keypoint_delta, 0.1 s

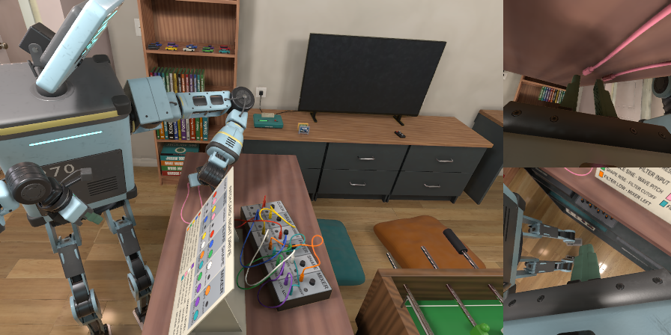R -376 596 610, 33 85 41, 77 0 -63, 0. L -167 749 1009, -33 66 68, -89 1 -45, 23. Base. Camera 781, 4 55 83, 100 -7 0

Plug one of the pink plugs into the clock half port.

R500500500497500503504500497 L500505500500500500500500500 B500500500
